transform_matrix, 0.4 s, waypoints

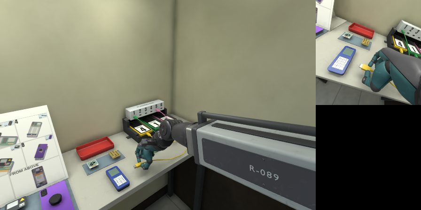R 610 192 794, -9 30 -95, 99 12 -6, 0, tips 18 35 104, 19 61 104, 7 32 73, -8 28 68, -17 30 59. Base. Camera 108 333 1253, 86 -37 -36, -40 -92 -1
matrix: -0.100 0.991 -0.091 0.610 0.945 0.123 0.304 0.192 0.312 -0.056 -0.948 0.794; gripper: 0.000; thumb: 0.018 0.035 0.104; index: 0.019 0.061 0.104; middle: 0.007 0.032 0.073; ring: -0.008 0.028 0.068; little: -0.017 0.030 0.059
base: 0.000 0.000 0.000

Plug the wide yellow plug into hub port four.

matrix: 0.175 0.985 -0.002 0.657 0.932 -0.165 0.322 0.156 0.317 -0.058 -0.947 0.828; thumb: 0.018 0.037 0.102; index: 0.019 0.055 0.101; middle: 0.007 0.032 0.072; ring: -0.008 0.029 0.064; little: -0.017 0.031 0.059
